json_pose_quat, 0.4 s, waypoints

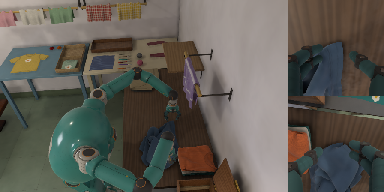R 482 -152 929, 0 0 -100, -98 -19 0, 50, tips 0 -34 146, 12 33 147, -12 33 147. L 571 289 828, 0 0 -100, 100 -9 0, 50, tips 0 34 145, 12 -33 147, -12 -33 147. Base. Camera 376 -932 2170, 0 74 -67, 100 -4 -5
{"right": {"position": [0.482, -0.152, 0.929], "rotation": [0.000, 0.771, -0.637, 0.000], "gripper": 0.050, "thumb": [0.000, -0.034, 0.146], "index": [0.012, 0.033, 0.147], "middle": [-0.012, 0.033, 0.147]}, "left": {"position": [0.571, 0.289, 0.828], "rotation": [0.000, 0.740, 0.673, 0.001], "gripper": 0.050, "thumb": [0.000, 0.034, 0.145], "index": [0.012, -0.033, 0.147], "middle": [-0.012, -0.033, 0.147]}, "base": [0.000, 0.000, 0.000]}

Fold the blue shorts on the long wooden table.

{"right": {"gripper": 0.051, "thumb": [0.000, -0.035, 0.145], "middle": [-0.012, 0.034, 0.146]}, "left": {"position": [0.570, 0.282, 0.827], "rotation": [0.001, 0.641, 0.768, -0.002], "gripper": 0.051, "thumb": [0.000, 0.034, 0.146]}}
